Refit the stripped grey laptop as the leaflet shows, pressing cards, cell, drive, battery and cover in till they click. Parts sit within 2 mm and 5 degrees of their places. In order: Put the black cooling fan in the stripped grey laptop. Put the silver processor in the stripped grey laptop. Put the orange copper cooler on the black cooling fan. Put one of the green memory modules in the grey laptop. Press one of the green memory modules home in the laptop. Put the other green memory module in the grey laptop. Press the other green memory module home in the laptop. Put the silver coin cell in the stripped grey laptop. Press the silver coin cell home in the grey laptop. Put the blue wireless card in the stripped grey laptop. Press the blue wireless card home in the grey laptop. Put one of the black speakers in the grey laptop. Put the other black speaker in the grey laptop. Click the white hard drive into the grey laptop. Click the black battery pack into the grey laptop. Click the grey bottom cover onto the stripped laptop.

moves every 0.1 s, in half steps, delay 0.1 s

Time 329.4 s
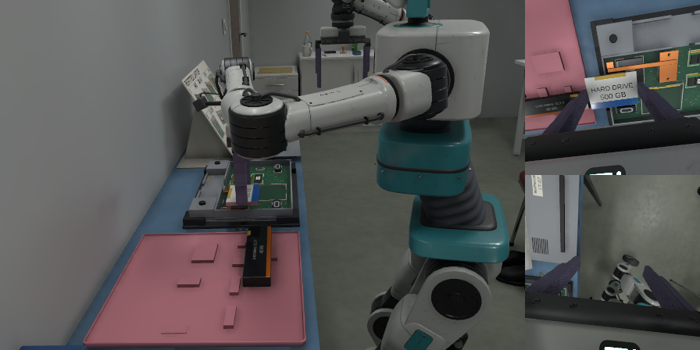C521 R555579637500600500600500496128e620542660 L484613514500600500503500600099e494555437

L555502598
L550506592
L539514572
L529522550
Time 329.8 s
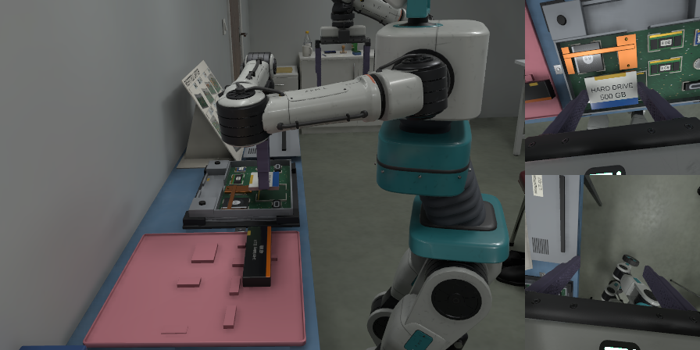C521 R555579637500600500600500496128e620542660 L495614535500600500503500600099e487557459

L516528528
L507530511
L502524502
L500516500
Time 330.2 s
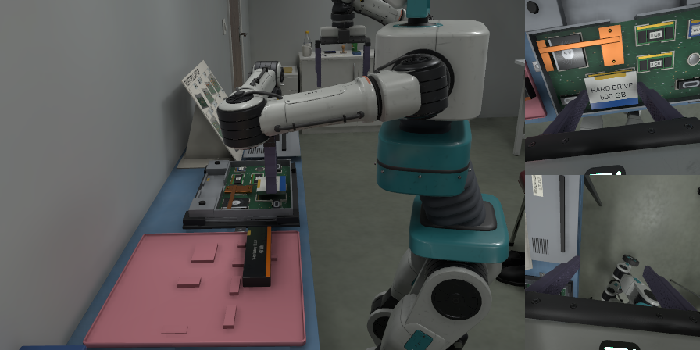C521 R555579637500600500600500496128e620542660 L498621540500600500503500600099e487560466

hold
hold
hold
L498502500
L498504500
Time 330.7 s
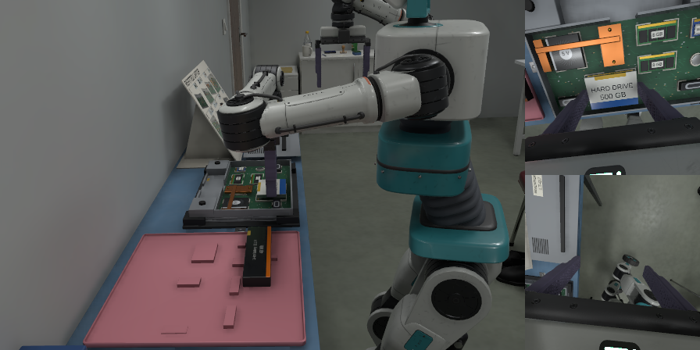C521 R555579637500600500600500496128e620542660 L498622540500600500503500600099e487561466

L498506500e500498498
L500506500e500496500
L500506500
L500506500
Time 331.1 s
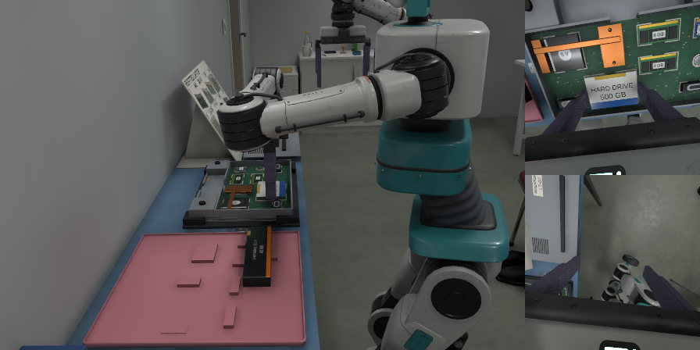C521 R555579637500600500600500496128e620542660 L498623540500600500503500600099e487561465

hold
hold
L500508500
L500516500
L500522500
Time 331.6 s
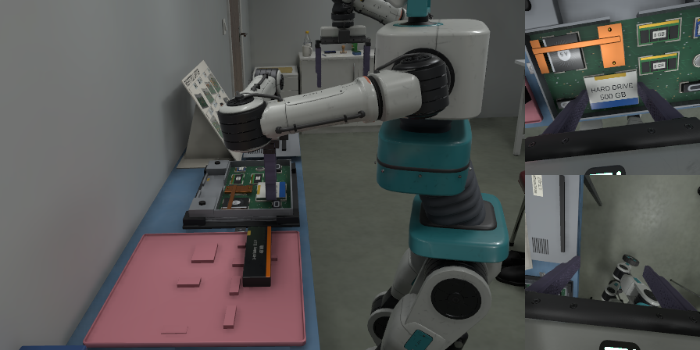C521 R555579637500600500600500496128e620542660 L498624540500600500503500600099e487561465

L500528500
L500528500
L500524500
L500514500
L500504500
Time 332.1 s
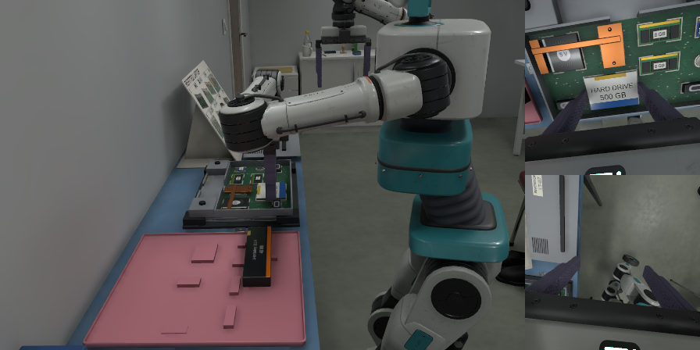C521 R555579637500600500600500496128e620542660 L498625540499600500503500600099e487562466

L500498500
L500492500
hold
hold
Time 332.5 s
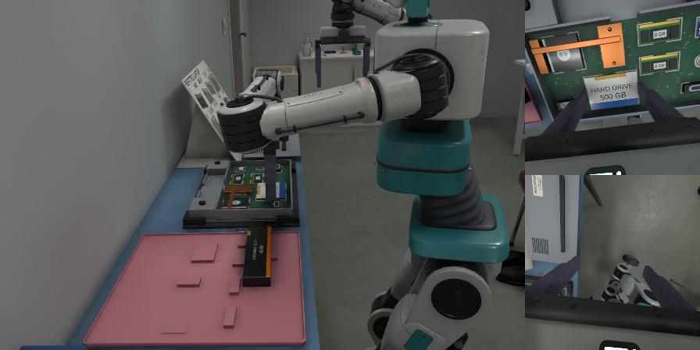C521 R555579637500600500600500496128e620542660 L498624540500600500503500600099e487562465

L500494500
L500498500500500498510
hold
hold
L500498500500500500500
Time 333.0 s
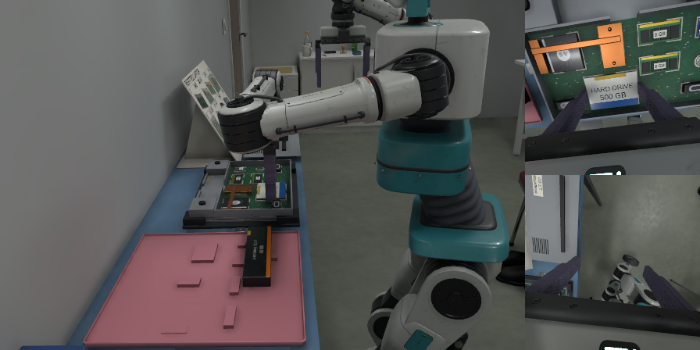C521 R555579637500600500600500496128e620542660 L498625540500600500503500600099e487562465

hold
hold
hold
hold
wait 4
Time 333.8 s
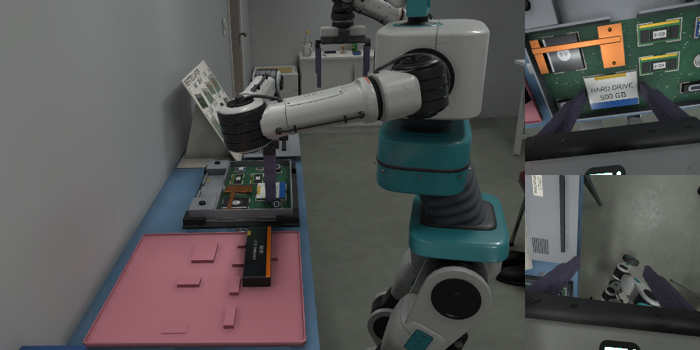C521 R555579637500600500600500496128e620542660 L498624540500600500503500600109e487562465

L500492500
L500480498
L499468490500506500500
L497462475500514500460
L496466453500530500460
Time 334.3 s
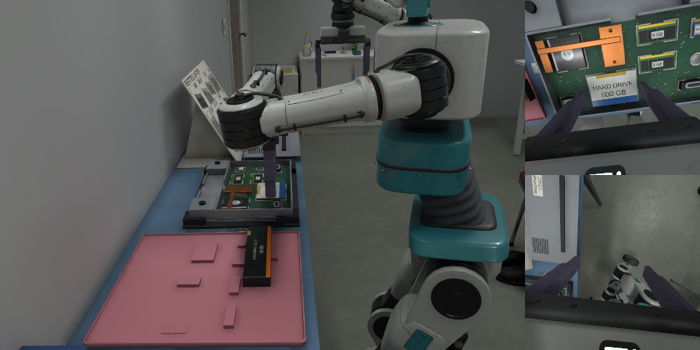C521 R555579637500600500600500496128e620542660 L498620539500600500505500600109e487560465

L493474430500544500460
L492484412500554500500
L491492402500560500460e526484397
L492496396498564500500e537488396
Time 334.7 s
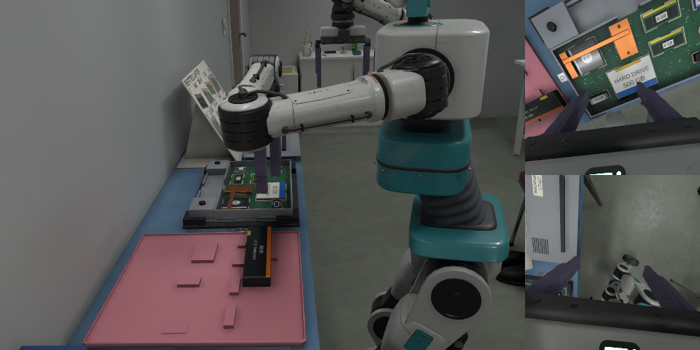C521 R555579637500600500600500496128e620542660 L496614525500600501536499593086e489557450

L492496396498566500500e546492399
L490498396498566500500
L490496396498564502500
L490494396495564505500
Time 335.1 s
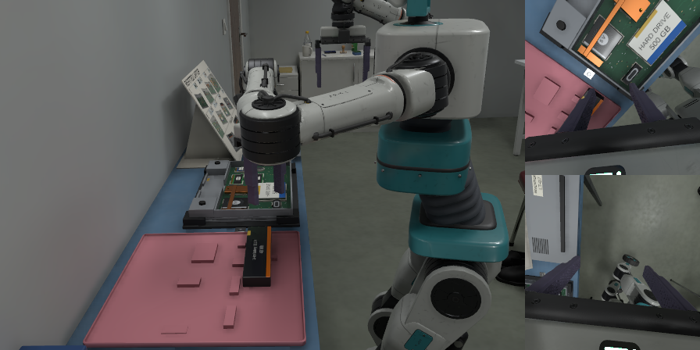C521 R555579637500600500600500496128e620542660 L495613502500600501576499565068e500555426

L488496395495566509500
L487500401494562511500
L488506412494556511500
L491514432497544510500
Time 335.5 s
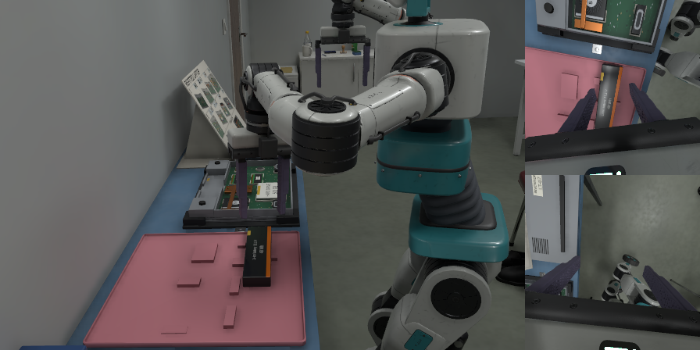C521 R555579637500600500600500496128e620542660 L492613479494600500597506522068e518552407

L494522453497530508500
L497524475497516504500
L499520492
hold
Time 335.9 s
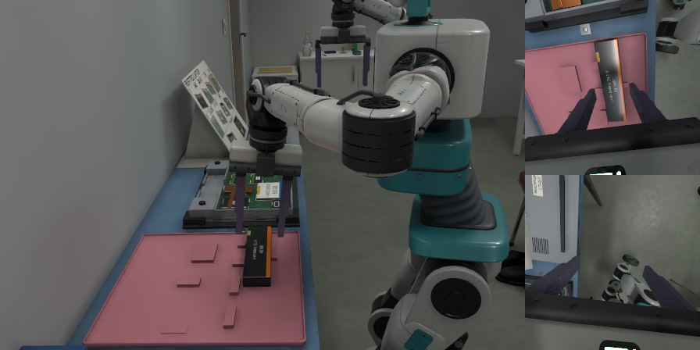C521 R555579637500600500600500496128e620542660 L491617468489599501599511497068e531550400

hold
hold
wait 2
L498500502
hold
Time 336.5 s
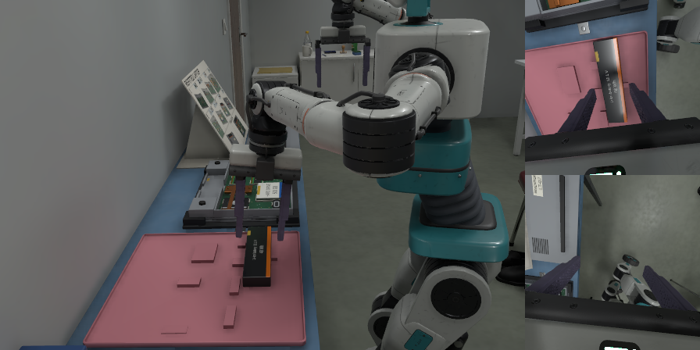C521 R555579637500600500600500496128e620542660 L491618468489599500599511498068e531550400

hold
hold
L500504500501500496500
L498508500499500492500
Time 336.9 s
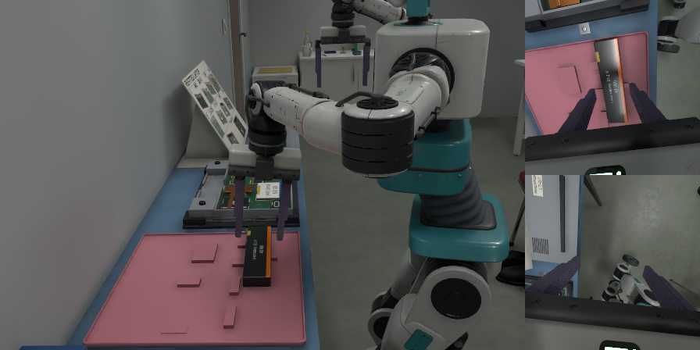C521 R555579637500600500600500496128e620542660 L491618468489599500599511498068e531550400

L498510500499500490500
L498512500499500490500
L498510500499500490500
L498514500499500490500
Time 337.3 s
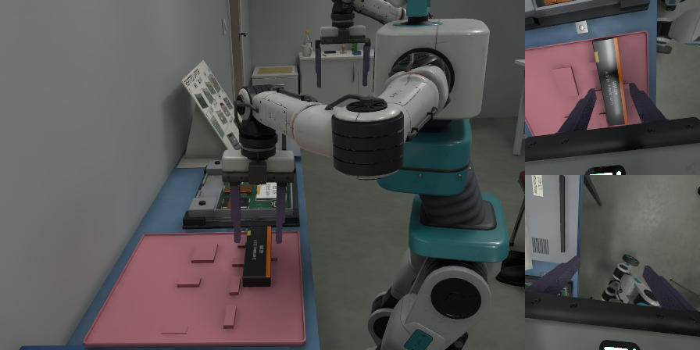C521 R555579637500600500600500496128e620542660 L490620468497600500600503498068e528551401

L494536499498498484500
L492554499499498478500
L494544499500498484500
L498522500
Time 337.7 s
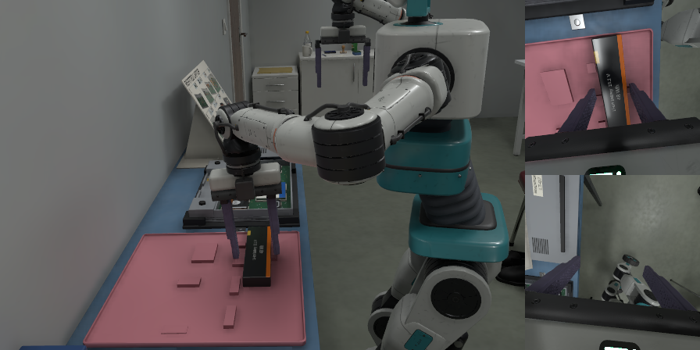C521 R555579637500600500600500496128e620542660 L489627468509600500600491499067e523554404

L506524497501500496468
hold
L506522497
hold
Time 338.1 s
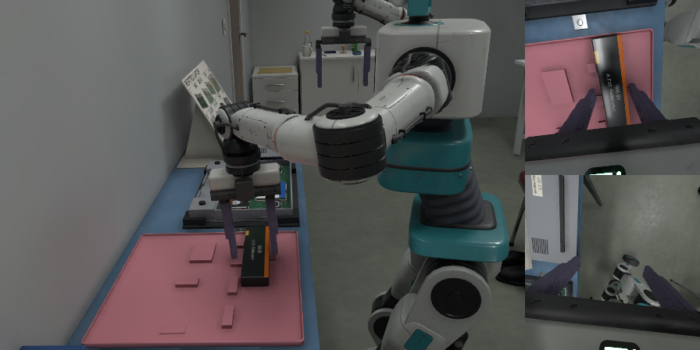C521 R555580637500600500600500496128e620542660 L488628468507600500600493499064e523554404

hold
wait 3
L508516497
L508510497
L508496497
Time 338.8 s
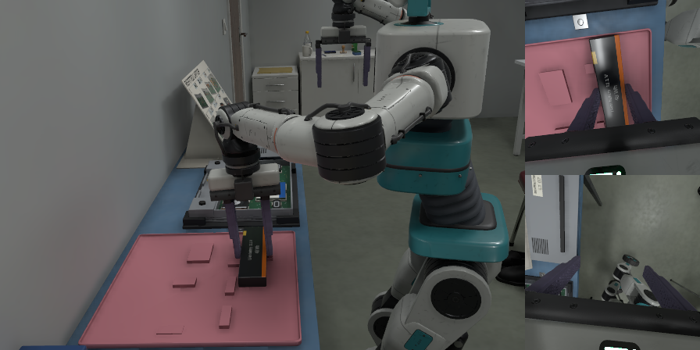C521 R555579637500600500600500496128e620542660 L488628468507600500600493499050e523554404

L508484497
L504482501
hold
hold
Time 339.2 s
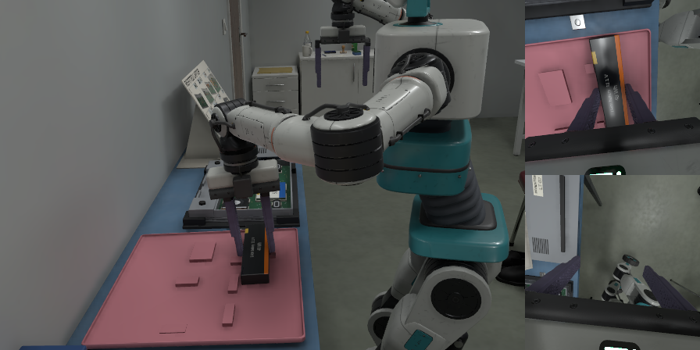C521 R555579637500600500600500496128e620542660 L489626468511599500599489499050e522554404

L498496500
hold
L500498500499500504500
L500500500499500508500
L502502500501500510500
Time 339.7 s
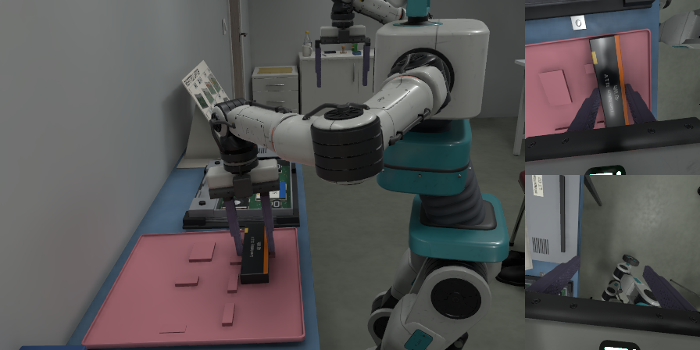C521 R555579637500600500600500496128e620542660 L489626468510600500600490499050e523554404

L502502500501500510500
L502500500501500510500
L500500500501500508500
hold
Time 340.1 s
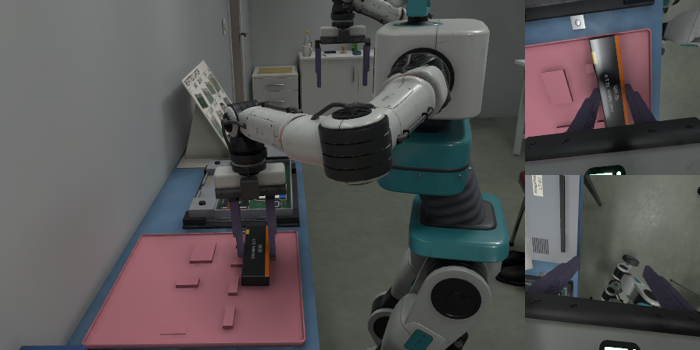C521 R555579637500600500600500496128e620542660 L490627468502600500600498499050e526553402

hold
L500500500499500506500
L500502500501500508500
L500500500501500510500
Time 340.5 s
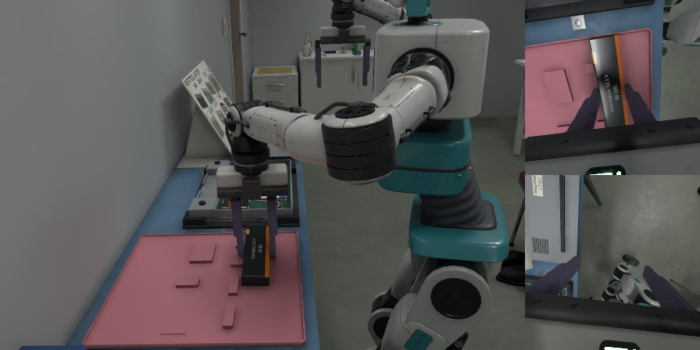C521 R555579637500600500600500496128e620542660 L490627468500600500600500499050e526553402

L500500500501500510500
L500500500500500512500
L500498500500500512500
L500496500500500512500
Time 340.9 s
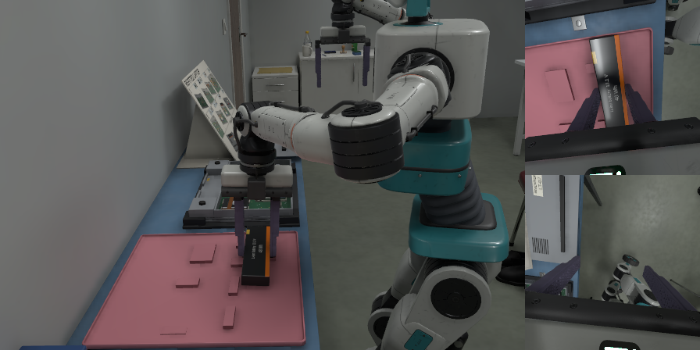C521 R555579637500600500600500496128e620542660 L490627468495600501600505499050e528552401

L500496500500500512500
hold
L498498500499500508500
hold
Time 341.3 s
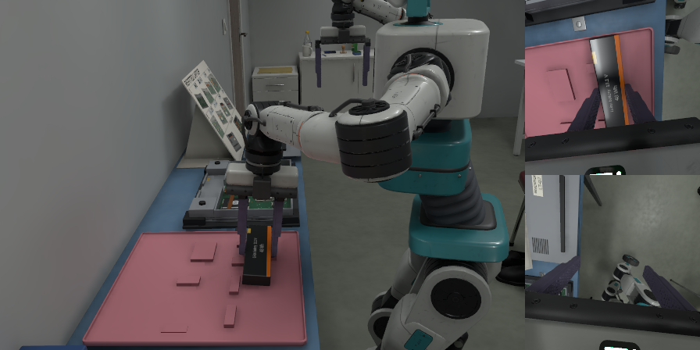C521 R555579637500600500600500496128e620542660 L490627468490600501600510498049e530551400

hold
L498498500500500502500
L498498500499500496500
L498496500499500494500
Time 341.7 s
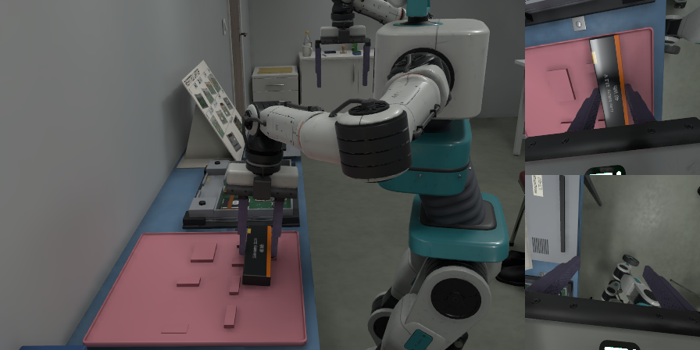C521 R555579637500600500600500496128e620542660 L490627468492600501600508498049e529552401

L502496500499500492500
L502496500499500490500
L502496502500500488500
L500496502499500490500
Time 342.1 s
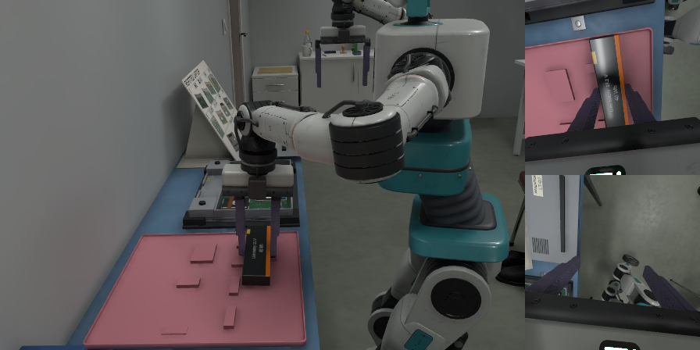C521 R555579637500600500600500496128e620542660 L490627468497600500600503498049e527553402

L500496500501500494500
L500494500501500496500
L500492500
L500488500
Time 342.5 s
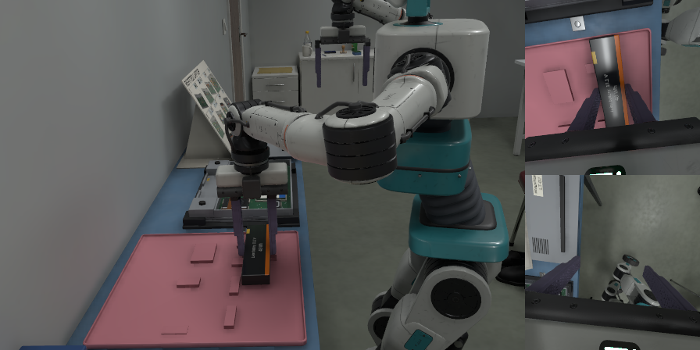C521 R555579637500600500600500496128e620542660 L490627468502600501600498498049e526553402

L500484500
hold
L500490500
hold
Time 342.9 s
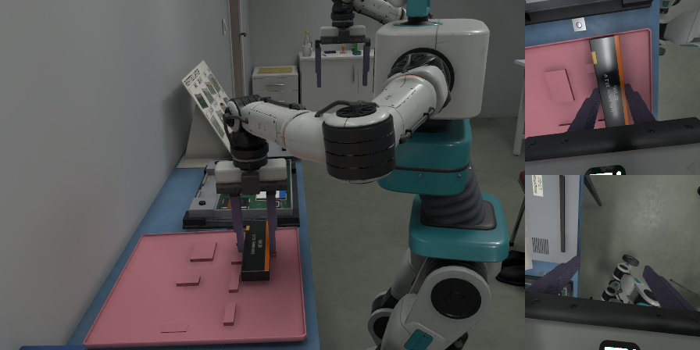C521 R555579637500600500600500496128e620542660 L490625468502600501600498498049e526553402

hold
L502500500
L502504500
L500506500
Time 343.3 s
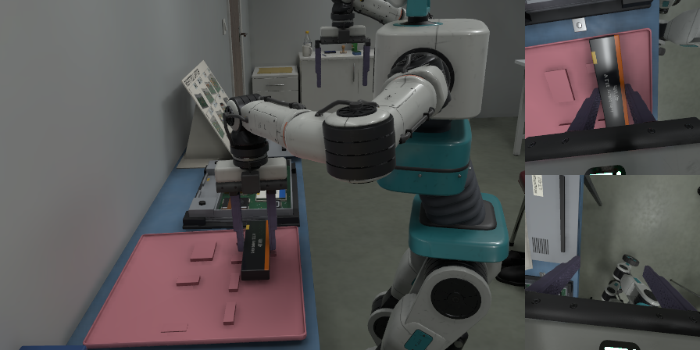C521 R555579637500600500600500496128e620542660 L490624468502600501600498498049e526553402

L500504500
L500498500499500506500
L502494502501500510500
L502494500501500510500
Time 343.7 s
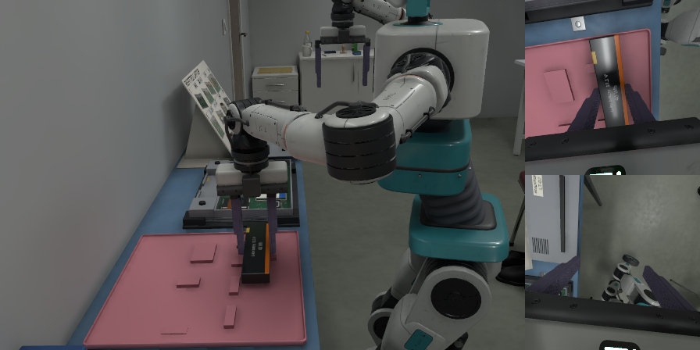C521 R555579637500600500600500496128e620542660 L490626468500600500600500498049e526553402

L502496498501500510500
L502496500501500510500
L502494500499500506500
L500492500500500502500
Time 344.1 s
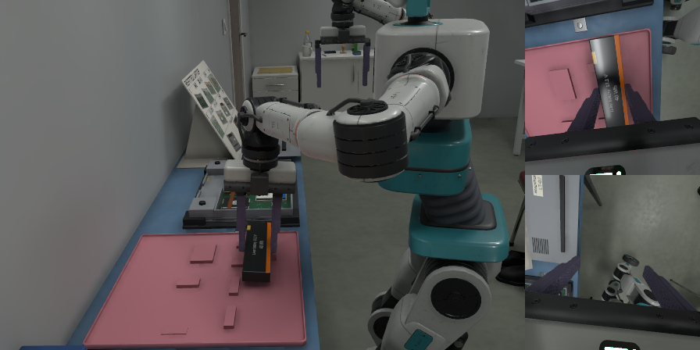C521 R555579637500600500600500496128e620542660 L490625468491600501600509498049e530551400

L500490500
L500486500500500498500
L500484500501500496500
hold
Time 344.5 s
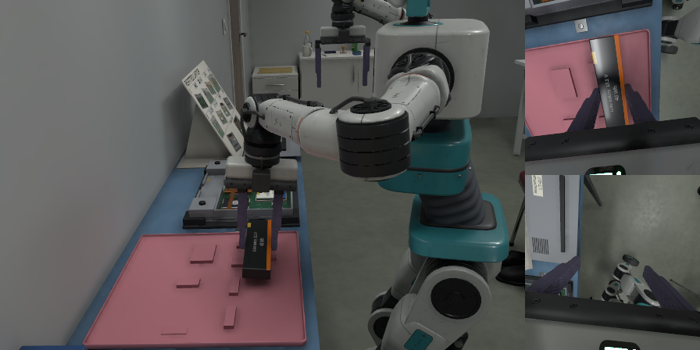C521 R555579637500600500600500496128e620542660 L490623468492600501600508498049e530551400

hold
hold
L500488500
L500478502
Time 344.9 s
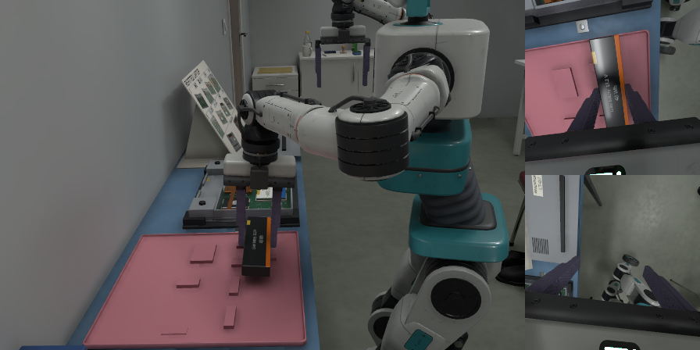C521 R555579637500600500600500496128e620542660 L490622468493600501600507498049e529551400

L499468508498500498500
L495460520
L484462542500500498500e448500529
L477470565501500496500
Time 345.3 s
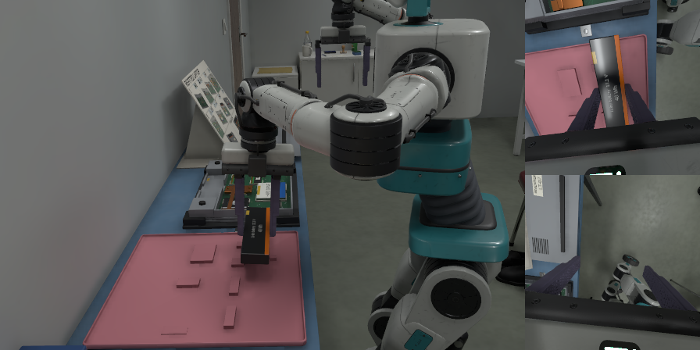C521 R555579637500600500600500496128e620542660 L489615471494600500600506498049e523551404

L468482588499502494500
L465494604499502492500
L462496612
L460496612500500498500
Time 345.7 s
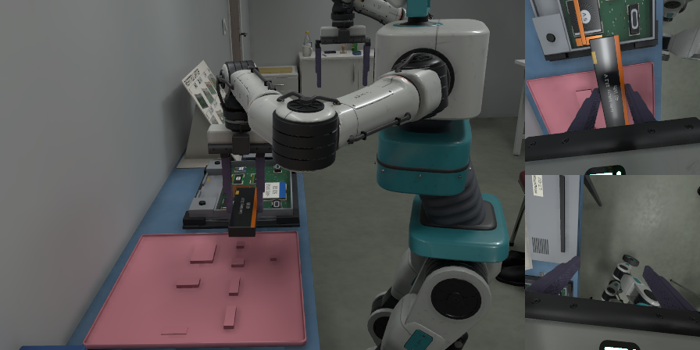C521 R555579637500600500600500496128e620542660 L483612488499600500600501497049e507553417

L460496612
L460498612502500500500e450496602
L458498611
L458496611
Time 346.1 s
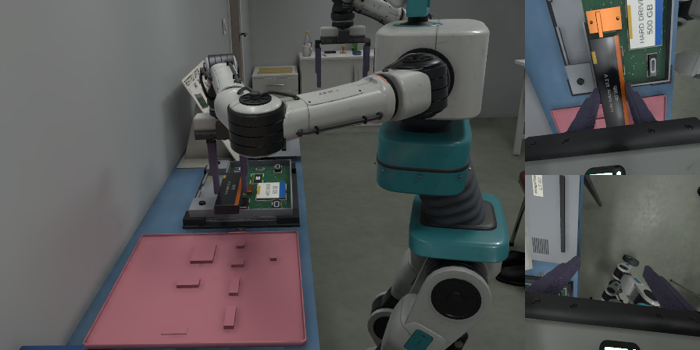C521 R555579637500600500600500496128e620542660 L474611513501600499600499497049e492554441

L458498611502502500500
L459500607
L465504596
L471510581
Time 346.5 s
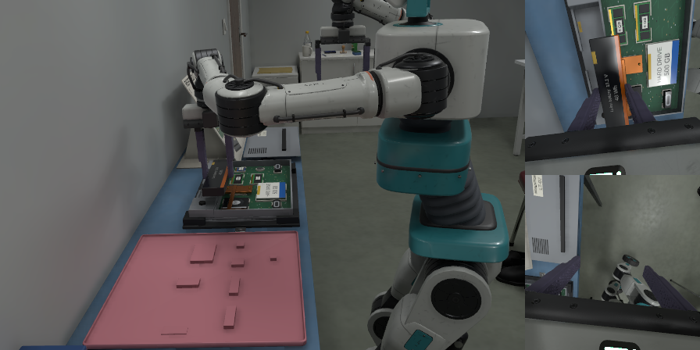C521 R555579637500600500600500496128e620542660 L465611537503600499600497496049e486554466

L476518555
L484522530
L492520513
L497514504
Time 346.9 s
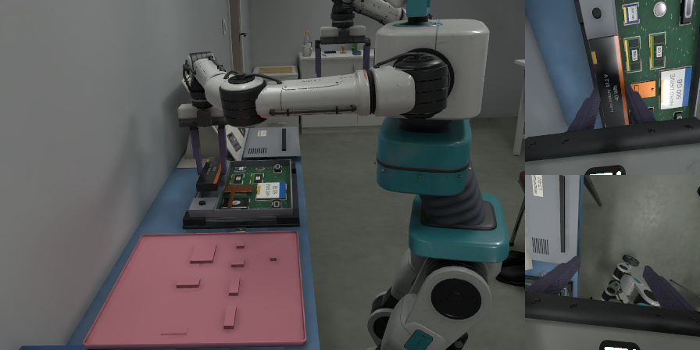C521 R555579637500600500600500496128e620542660 L460615550502600500600498496049e487555481

hold
L500500498
hold
hold
